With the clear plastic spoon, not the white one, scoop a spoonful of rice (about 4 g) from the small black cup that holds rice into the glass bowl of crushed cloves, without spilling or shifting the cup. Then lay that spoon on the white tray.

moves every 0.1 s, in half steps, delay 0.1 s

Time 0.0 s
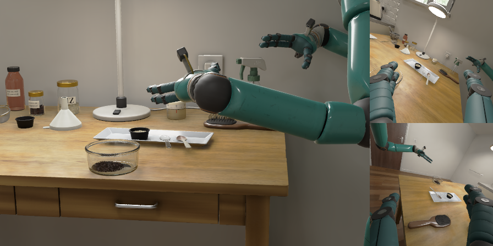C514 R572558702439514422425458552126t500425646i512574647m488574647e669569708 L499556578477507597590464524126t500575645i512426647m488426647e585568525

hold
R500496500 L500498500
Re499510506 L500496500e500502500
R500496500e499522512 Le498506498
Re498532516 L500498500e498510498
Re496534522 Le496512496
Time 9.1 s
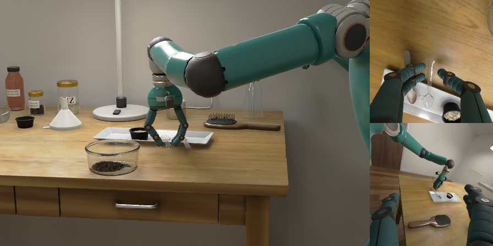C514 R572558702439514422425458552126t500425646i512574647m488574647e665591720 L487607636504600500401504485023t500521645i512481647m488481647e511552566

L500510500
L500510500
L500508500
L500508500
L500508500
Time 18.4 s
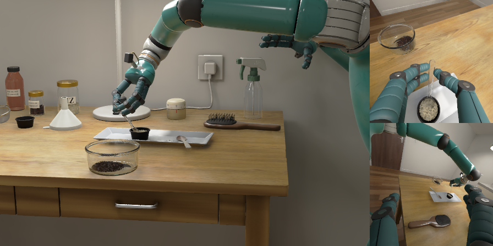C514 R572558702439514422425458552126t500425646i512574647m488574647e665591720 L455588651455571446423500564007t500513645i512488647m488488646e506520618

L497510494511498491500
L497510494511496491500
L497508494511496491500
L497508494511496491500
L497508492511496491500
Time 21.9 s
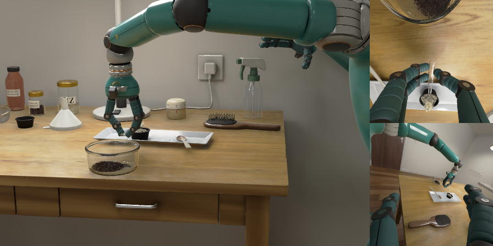C514 R572558702439514422425458552126t500425646i512574647m488574647e665591720 L460599636504600501403504525007t500513645i512488647m488488647e505519582

L498480458504494500500
L496476446504494500500
L496474438504494500500
L495474432504492498500
L497480428502490498500i500510496
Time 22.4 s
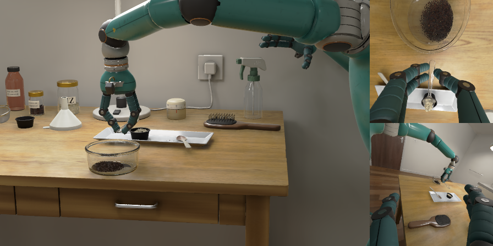C514 R572558702439514422425458552126t500425646i512574647m488574647e665591720 L458593623504600505402503520007t500513645i512488647m488488647e508515572

L496486424502490500500
L494490420502492500500
L493494416500490500500
L494498418498490500500
L496500420498490500500
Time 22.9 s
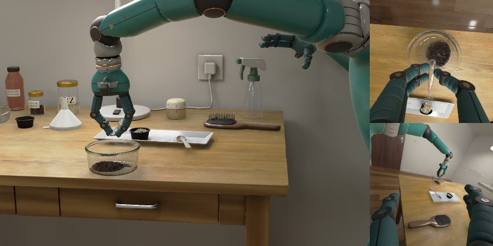C514 R572558702439514422425458552126t500425646i512574647m488574647e665591720 L457590601504600507401503510007t500513645i512489647m488488647e514510560

L496500420498490498500
L494498422500490500500
L494498426498492500500
L496498438498492500500
L497500450
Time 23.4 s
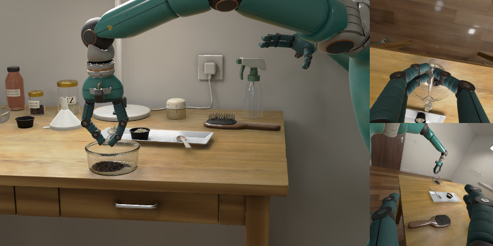C514 R572558702439514422425458552126t500425646i512574647m488574647e665591720 L455590580504600506400504502007t500513645i512489647m488488647e519506554

L498500464500496500500
L500500476500496500500
L501500488
hold
hold
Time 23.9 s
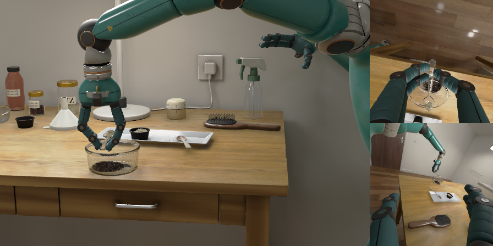C514 R572558702439514422425458552126t500425646i512574647m488574647e665591720 L455590573504600506400504498007t500513645i512489647m488488647e520505552

hold
L492496503490506501500
L486490505478514502500
L483486508472518503500
L481484508470518505500
L481484512468520505500
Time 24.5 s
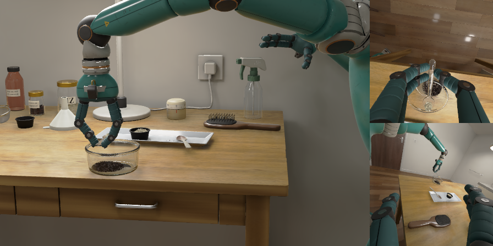C514 R572558702439514422425458552126t500425646i512574647m488574647e665591720 L452588574502600492400502507007t500513645i512489647m488488647e518507554

L484484516470520505500
L484486518470520505500
L486486518470520505500
L488486519471520509500
L488484521471520511500
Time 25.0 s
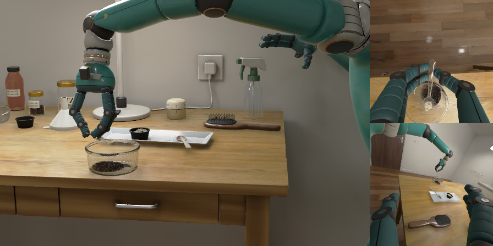C514 R572558702439514422425458552126t500425646i512574647m488574647e665591720 L447584577492593465403502525007t500513645i512489647m488488647e514510560

L490486523471520511500
L492486523471520511500
L495488525473520513500
L497488526473520513500e494500517
L501486526473518515500
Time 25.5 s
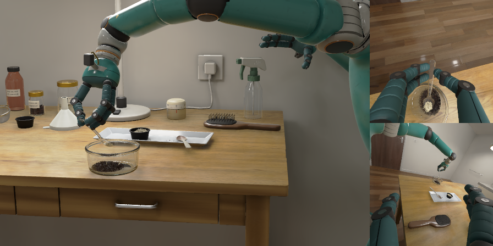C514 R572558702439514422425458552126t500425646i512574647m488574647e665591720 L444579583473579445410500543007t500513645i512489647m488488647e511512565

L505484528474516519500
L509486525472516521500
L511486525474516519500t500489495m500507498
L513488527474514519500
L515490529474514521500
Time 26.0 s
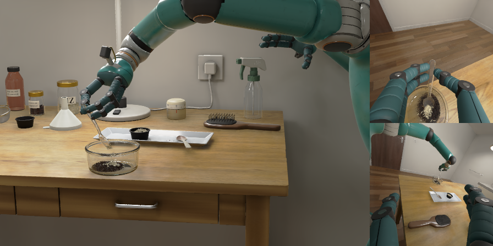C514 R572558702439514422425458552126t500425646i512574647m488574647e665591720 L445575590451557434419498558007t500513645i512489647m488488647e509513569

L517494528474514521500
L517494526474514521500
L515496525476512519500
L514498521482510516500
L509500511489506509500
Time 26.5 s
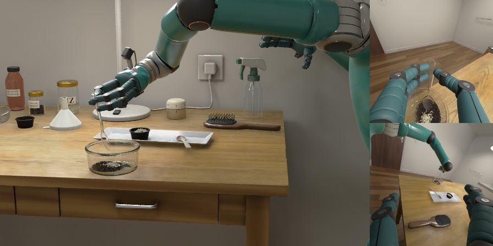C514 R572558702439514422425458552126t500425646i512574647m488574647e665591720 L449572597434529431428498569007t500512645i512489647m488488647e506518575

hold
hold
hold
L498484498502500498500
L496466498504500496500
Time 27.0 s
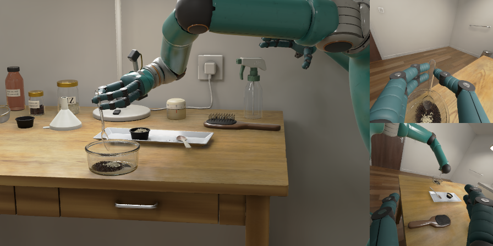C514 R572558702439514422425458552126t500425646i512574647m488574647e665591720 L450572599431523432430498571007t500512645i512489647m488488647e506519577

L495452511507500493500
L497450530509498491500
L504470560507496493500e492494537
L511494585504496496500e486492578
L514502595502496498500e488486596
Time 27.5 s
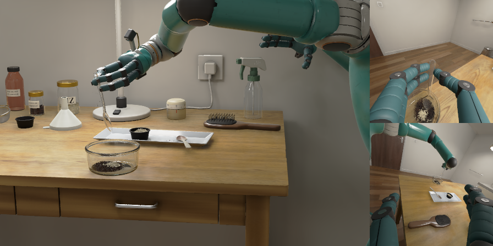C514 R572558701439514422425458552126t500425646i512574647m488574647e665591720 L450562605433531433428498570007t500512645i512489647m488488647e506515578

L514500595504496498500e494484597
L516506593504496496500e498492597
L516508593e502498596
L516516593502498498500e510500595
L515524591504496498500e517502601
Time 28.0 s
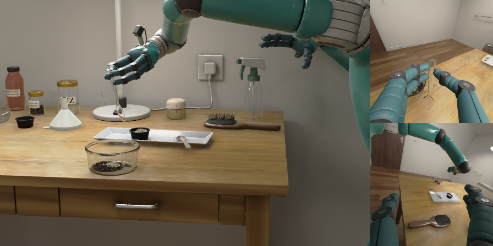C514 R572558702439514422425458552126t500425646i512574647m488574647e665591720 L455563631437534431426499567007t500512645i512489647m488488647e505513605

L515530583e522504600
L513532571500498500500t500490496m500509497e525510590
L510524553500498500500e523510566
L508520537
L504512524
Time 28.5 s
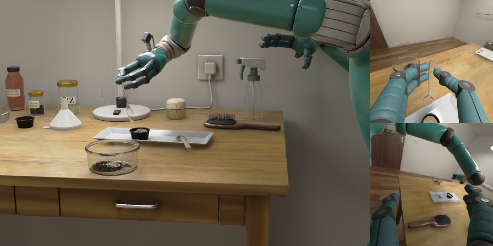C514 R572559702439514422425458552126t500425646i512574647m488574647e665591720 L459570652439536429424499565007t500513645i512489647m488488647e511515629

L501508514
L501504508
hold
hold
hold
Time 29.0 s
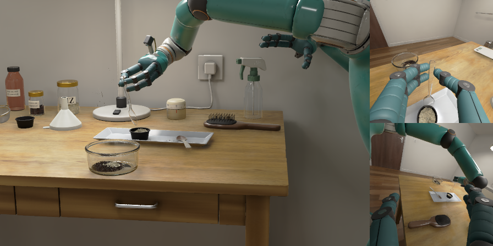C514 R572558702439514422425458552126t500425646i512574647m488574647e665591720 L460572656439536429424499565007t500513645i512489647m488488647e513517633

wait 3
L500508498502498500500
L500518498
L500524498502500498500
L500522498
L500516498504500498500
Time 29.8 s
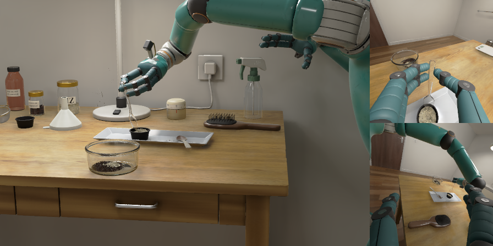C514 R572558702439514422425458552126t500425646i512574647m488574647e665591720 L459576655440537429423499564007t500513645i512489647m488488647e512519633

L500514498506500497500
L500512498506500495500
L498512498506500495500
L498510496506500495500
L498510496507500493500
